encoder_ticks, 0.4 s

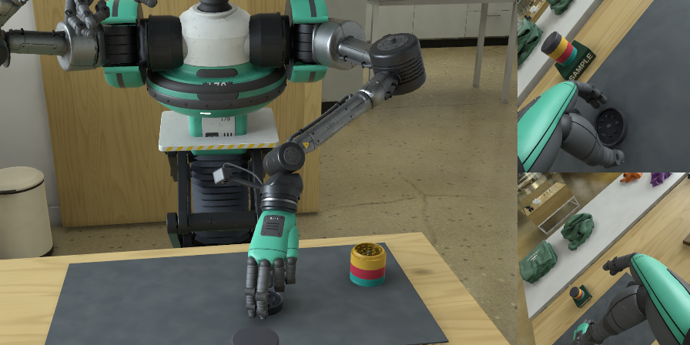R joints 109 59 -52 125 -109 95 -46, 491 -151 455, 55 65 -52, 65 -73 -22, 96, tips 15 -12 123, 24 105 124, 6 106 125, -10 40 66, -22 39 60. L joints 102 29 -111 86 60 -45 58, 621 57 21, 0 1 -100, -96 28 0, 77, tips 15 -1 124, 24 -93 125, 6 -93 125, -10 -40 66, -21 -39 59. Torso joints 202. Camera 1527 -17 590, -93 7 -36, 8 100 -1
3283,2718,1461,3465,810,3125,1520,96,15,-12,123,24,105,124,6,106,125,-10,40,66,-22,39,60,3204,2379,782,3026,2728,1537,2711,77,15,-1,124,24,-93,125,6,-93,125,-10,-40,66,-21,-39,59,202

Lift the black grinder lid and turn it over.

3283,2718,1461,3465,811,3125,1520,96,15,-12,123,24,105,124,5,106,125,-10,40,66,-21,39,60,3198,2377,781,3023,2719,1541,2716,46,15,-13,124,23,-76,125,6,-78,125,-10,-40,66,-21,-39,58,202
